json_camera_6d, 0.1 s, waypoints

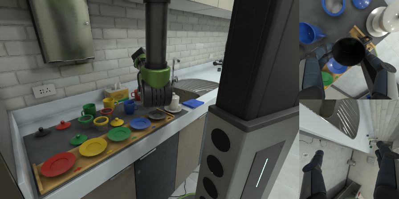R 512 -204 1051, 18 15 97, 10 -99 14, 126, tips 0 -75 146, 12 74 147, -12 74 147. L 23 -32 891, 0 84 54, 99 8 -13, 67, tips 0 42 145, 12 -42 147, -12 -41 147. Base. Camera 482, -1 -92 -39
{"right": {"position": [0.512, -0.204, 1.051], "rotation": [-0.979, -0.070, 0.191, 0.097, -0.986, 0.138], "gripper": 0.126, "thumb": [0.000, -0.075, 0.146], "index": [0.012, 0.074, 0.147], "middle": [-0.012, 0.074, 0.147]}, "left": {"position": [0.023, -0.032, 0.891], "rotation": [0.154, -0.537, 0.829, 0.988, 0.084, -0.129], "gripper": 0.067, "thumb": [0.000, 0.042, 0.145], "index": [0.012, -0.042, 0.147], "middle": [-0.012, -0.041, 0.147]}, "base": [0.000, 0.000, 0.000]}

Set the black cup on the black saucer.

{"right": {"position": [0.512, -0.204, 1.049], "rotation": [-0.979, -0.072, 0.193, 0.100, -0.985, 0.142], "gripper": 0.126, "thumb": [0.000, -0.075, 0.146], "index": [0.012, 0.074, 0.147], "middle": [-0.012, 0.074, 0.147]}, "left": {"position": [0.045, 0.012, 0.880], "rotation": [-0.133, -0.387, 0.912, 0.991, -0.059, 0.119], "gripper": 0.052, "thumb": [0.000, 0.024, 0.142], "index": [0.012, -0.026, 0.145], "middle": [-0.012, -0.026, 0.145]}, "base": [0.000, 0.000, 0.000]}
